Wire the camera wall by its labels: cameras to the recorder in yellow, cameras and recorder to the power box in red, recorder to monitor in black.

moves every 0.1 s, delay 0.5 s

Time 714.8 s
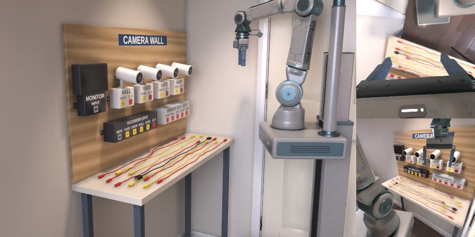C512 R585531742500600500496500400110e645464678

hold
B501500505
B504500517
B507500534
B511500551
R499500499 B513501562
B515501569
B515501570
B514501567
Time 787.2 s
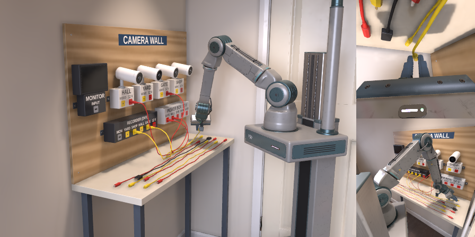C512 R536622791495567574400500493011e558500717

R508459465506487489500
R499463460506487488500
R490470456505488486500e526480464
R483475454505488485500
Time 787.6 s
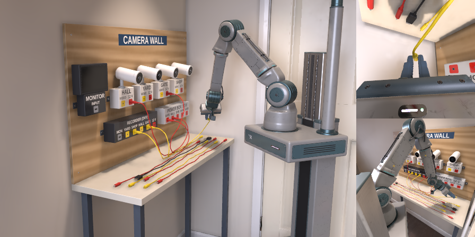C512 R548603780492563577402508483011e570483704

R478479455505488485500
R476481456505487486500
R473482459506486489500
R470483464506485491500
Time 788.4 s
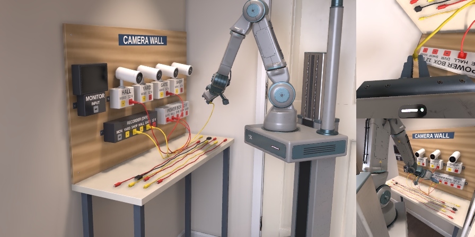C512 R541577745483555581425546452011e590468678

R443494495506486492500
R444495500505487492500
R451496502504490493500
R460497503503494496500
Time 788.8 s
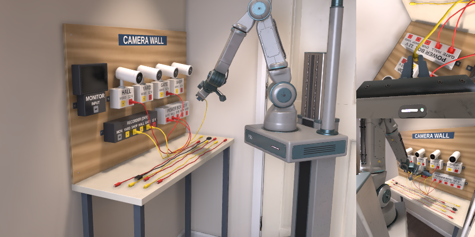C512 R528572733470550581441557443011e590467675

R477499502502497498500
R492499501
R500499500
hold
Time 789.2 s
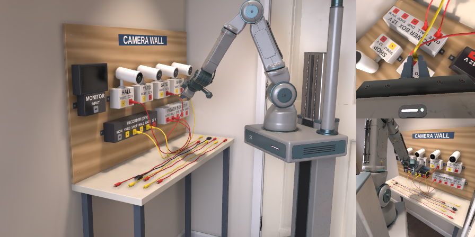C512 R502568731458547577464570438011e578472674

R499500500
R494498502
R488497503
R487498504500500501500
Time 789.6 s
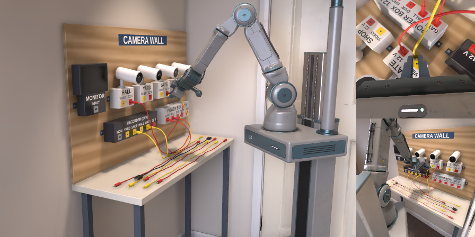C512 R493568731456546577469572438011e575474674

R489500505
R491500505
R492500504
R492500504
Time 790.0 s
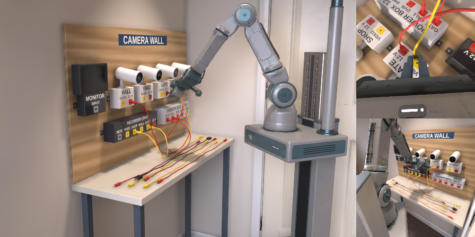C512 R492567732456546577469572438011e573474674

R492500504
R490499505
R488499506
R489499505
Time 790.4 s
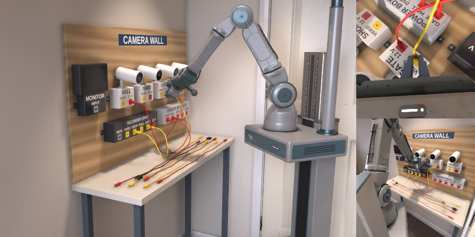C512 R487567733456546577468572438011e571476675

hold
hold
R497499501e502499504
R501500499
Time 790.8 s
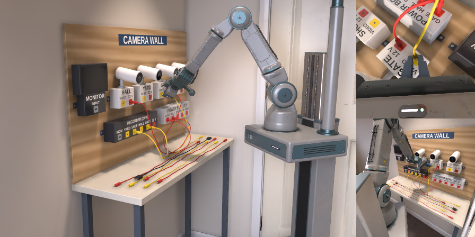C512 R484567735456547577468572438011e569477675

R502500499
hold
hold
R502500499500500500511
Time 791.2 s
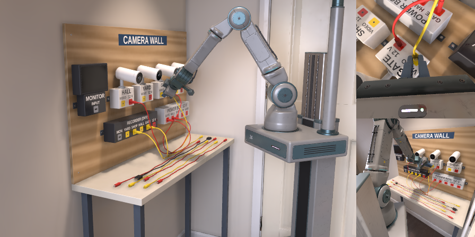C512 R484567735457547577468572438011e569477676

hold
hold
R500499499
hold
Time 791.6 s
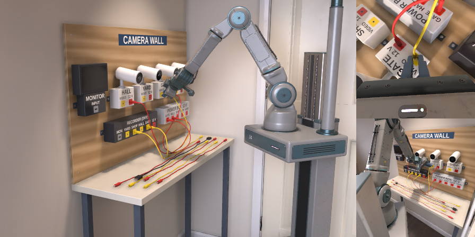C512 R484567735455546577468572438011e569477676

hold
hold
R515497490
R531494480499501500500
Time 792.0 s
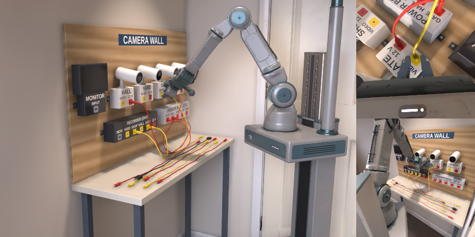C512 R485567734455546577468572438022e569476676

R545497482498504503500
R551504491498508505500
R554509498497511506500
R555510501496512507500
R556511507496514508500
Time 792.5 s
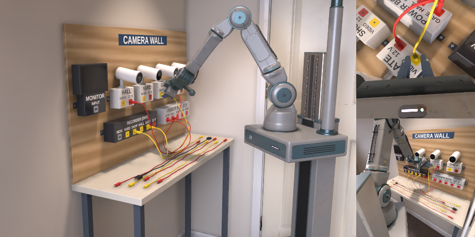C512 R488567732456546577468572438022e575474674

R553512513496515507500
R547513519496517506500
R542513524495518504500
R536514532495517505500
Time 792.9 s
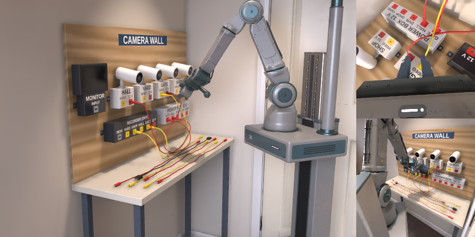C512 R510568728461546580455566440022e585469673

R532515538495516507500
R530515543496515509500
R528514545497514511500
R527514546497513512500
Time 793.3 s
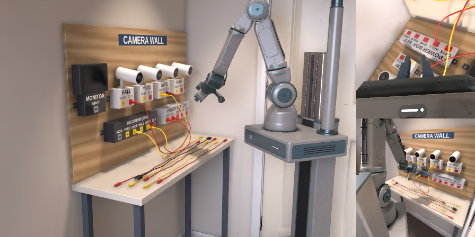C512 R532573734475548584436557449022e587468675

R526515545497512512500e490509529
R524518545497512511500
R521523544497513511500
R512531540497514510500
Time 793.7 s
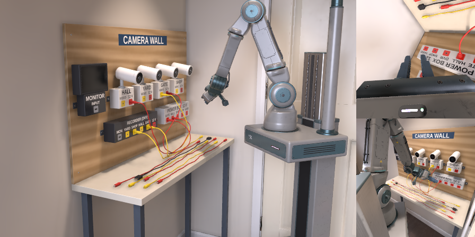C512 R546580751490552585420546462022e583470681

R504539534496514510500
R494545526496514509500
R487548518496514509500
R480549513496513508500e470539526
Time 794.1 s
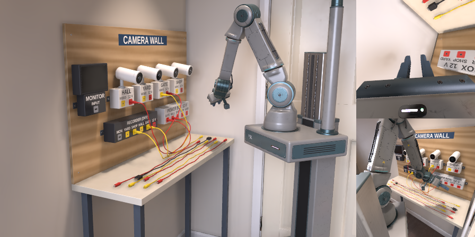C512 R557587771497554584407529477022e577476695

R477547511496512508500
R473543513496512508500
R469538514497511507500
R468527515497508505500
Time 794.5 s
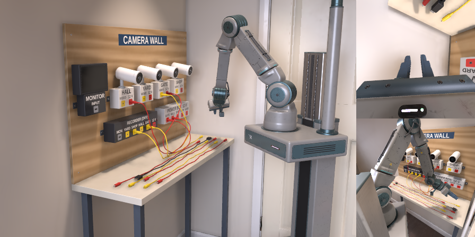C512 R557605784506559580401515497022e562490708

R471515514498504503500
R482506508
hold
R499499501500500500500
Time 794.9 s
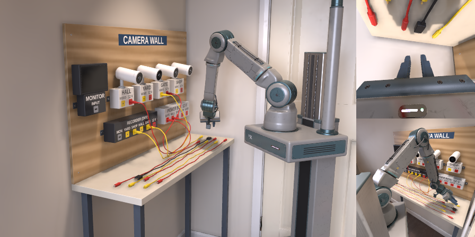C512 R546624790514565575401503515022e551507716

hold
R500499500
hold
hold
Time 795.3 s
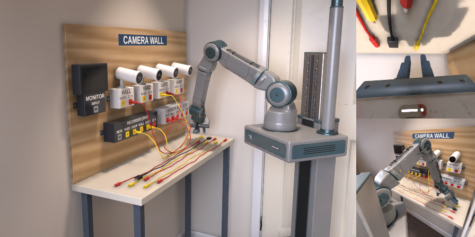C512 R536631795516567572402500521022e548513718

hold
hold
R501499500
hold
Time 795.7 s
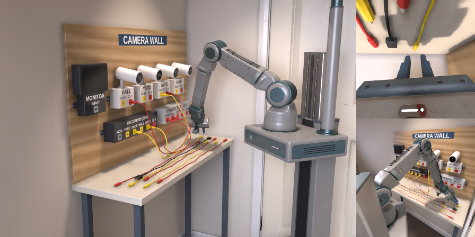C512 R536630795516567572402500521022e548513718

hold
hold
R499509505500498500503
R498518510500496500500
R499520508500496501500
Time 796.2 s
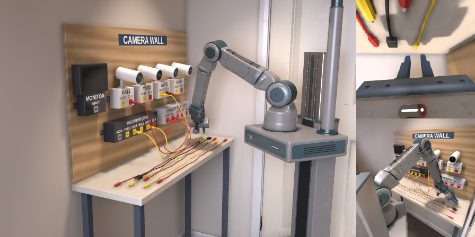C512 R537630795516567572402500521022e548512718

R499516503
R500509500
hold
hold
hold
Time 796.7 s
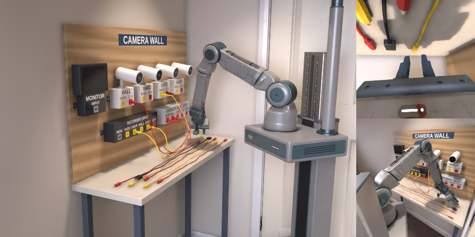C512 R536635798513567573402500517025e547517720

R500500500500500500475
hold
hold
hold
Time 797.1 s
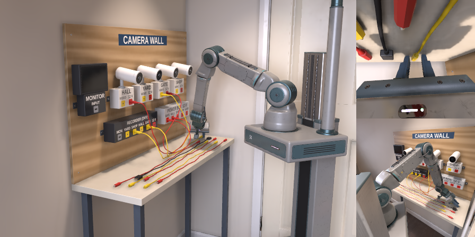C512 R536638798512567573401499516025e546519721

hold
hold
hold
hold
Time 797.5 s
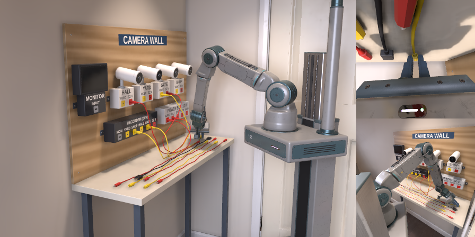C512 R536638798512567573401499516011e546519721

hold
R499501500
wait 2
R508487494500499499500e507485498
R517473489501497498500e513471493
R522467485503492495500e513467488
R519469482504488492500e511470485
R509468483505486491500
R500467485505485490500
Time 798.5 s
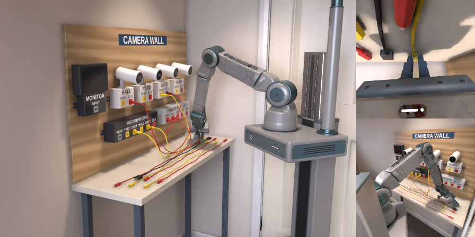C512 R537636797512567573401500516011e547517721

R494467487505485490500
R492469488505486490500
R491470489505486490500
R491471489505485491500
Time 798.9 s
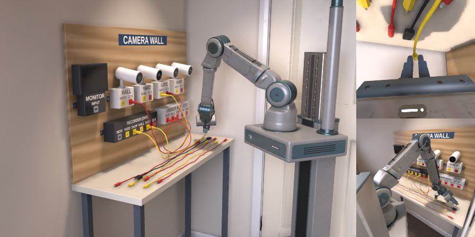C512 R544622790506562578400509500011e553504715

R491471489505485491500
R492471489505485490500
R491472488505485490500e517480485
R492472488505485491500
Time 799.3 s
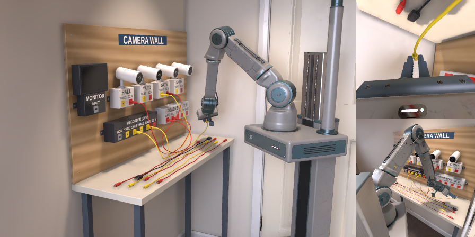C512 R541609784497556583405525480011e556494705

R492472489505486491500
R491471489505486491500
R488472488505485490500
R487472489505485490500
